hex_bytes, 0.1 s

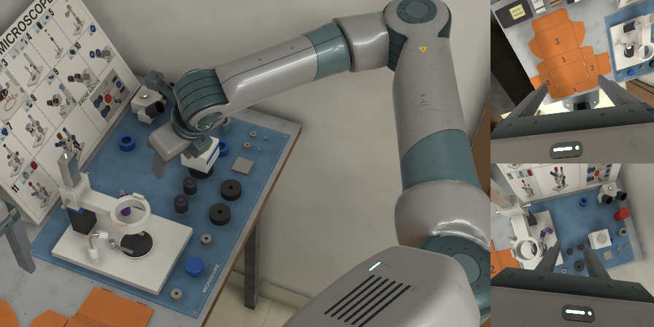R -129 1017 858, -25 92 30, 72 -2 69, 57. L -343 877 495, 0 100 0, 55 0 84, 128. Base. Camera 1969, 0 77 64, 100 0 0

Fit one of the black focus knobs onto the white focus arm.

7768EA88A7C68558C38EF800800800800800800000800800800
